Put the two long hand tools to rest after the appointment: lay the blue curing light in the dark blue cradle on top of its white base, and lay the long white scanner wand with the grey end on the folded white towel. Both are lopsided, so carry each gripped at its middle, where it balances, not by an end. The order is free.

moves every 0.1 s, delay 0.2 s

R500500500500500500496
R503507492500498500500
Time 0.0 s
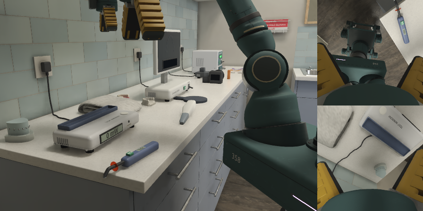C514 R460490484500600500534500406087e544441472 L492497373500600500466500594087e571437344

R508517480500495500492
R512526468500493500500
R515530462500491500495
R516533459500490500500
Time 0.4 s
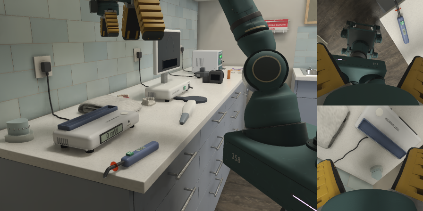C514 R463496477500600500539500408080e547440471 L492497373500600500466500594087e571437344

R516534458500490500495 L500500500
R517536457500490500500
R516534458499490500495
R516534459499490500500
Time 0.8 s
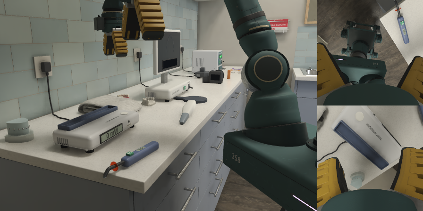C514 R470511459500600501552501415071e550438469 L492497373500600500466500594087e571437344

R516535458500490500495
R516535457500489500500
R516535459500490500495
R516535459499490500500
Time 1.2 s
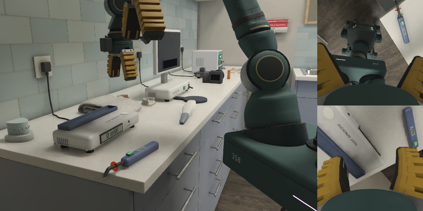C514 R476526441500600500564500423064e546438468 L493497373500600500466500594087e571437344

R516536460499490500494
R515536461500490500500
R515537461500490500495
R513534466500491500500
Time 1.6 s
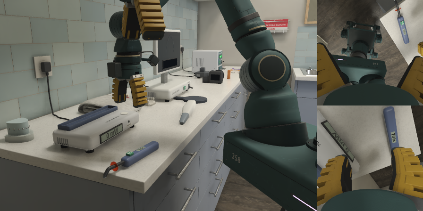C514 R483541424500600500575500434055e537441464 L493497373500600500466500594087e571437344

R510528473499493500500
R507518483499496500500
R503508493
R501501499500499500500
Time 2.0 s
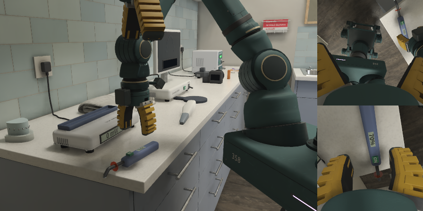C514 R487552413500600500581500441052e528445460 L492497373500600500466500594087e571437344

hold
hold
R499507500
R499517500
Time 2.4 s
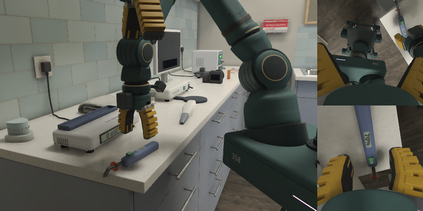C514 R487553412500600500582500442052e527446459 L492497373500600500466500594087e571437344

R500525500e483512497
R500527501500500500482e482513497
R500523501
R500517500
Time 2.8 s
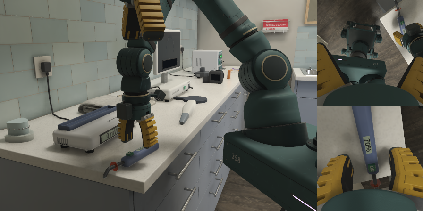C514 R487562412501600500582500442052e520450458 L492497373500600500466500594087e571437344

R500511499
hold
hold
R500499500500500501472
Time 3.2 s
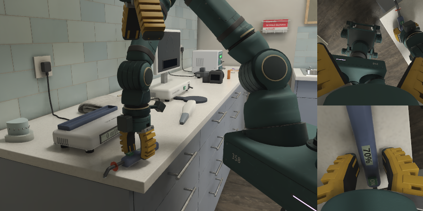C514 R487567412501600500582500442035e517452456 L492497373500600500466500594087e571437344

hold
R500500500
hold
hold
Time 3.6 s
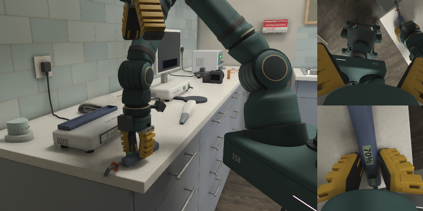C514 R487566412500600500582500442022e517452456 L493497373500600500466500594087e571437344

hold
R495490506
R490477513
R485465520500498500500
